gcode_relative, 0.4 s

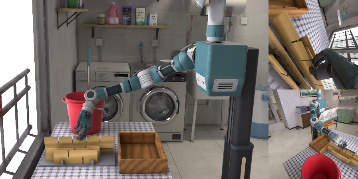R 649 -281 844, 46 -2 -89, -13 99 -9, 0, tips 17 42 122, 22 56 125, 4 54 123, -10 38 59, -21 37 55. Base. Camera 567 1438 1502, -11 -97 -23, -99 11 2

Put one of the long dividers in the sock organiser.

G91 G1 X-28.6 Y2.4 Z60.2 A-1.0 B-0.1 C-8.5 S0.0
